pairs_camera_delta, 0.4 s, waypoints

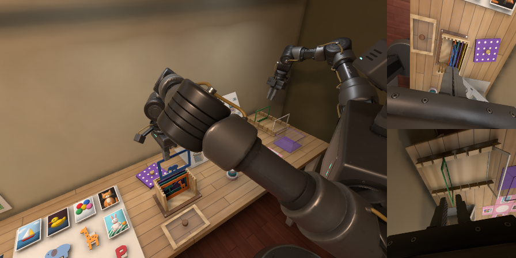R 495 -202 1242, -24 87 44, 54 49 -68, 18. L -99 99 703, 3 81 58, -54 -48 69, 1. Base. Camera 721, -5 -83 -55

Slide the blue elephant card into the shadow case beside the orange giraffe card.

R: position x=+14 y=+23 z=+43 rotation rx=-3.0 ry=+1.4 rz=-1.9 | L: position x=-4 y=+39 z=+22 rotation rx=-2.3 ry=+0.3 rz=-1.0 grip=-1 | base forward=+0 left=+0 turn_left=+0.0
